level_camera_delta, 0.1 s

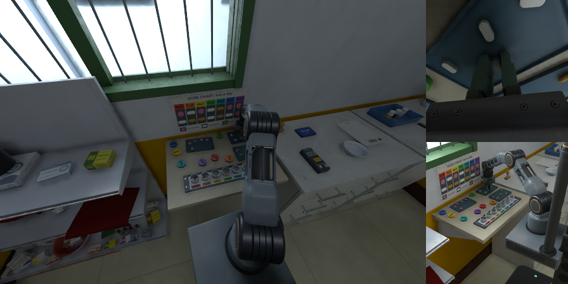R 181 628 649, 0 100 0, 97 0 -26, 15. Base. Camera 649, 0 72 69, 100 0 0

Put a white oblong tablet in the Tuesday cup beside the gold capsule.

R500502500500500500498 B500500500
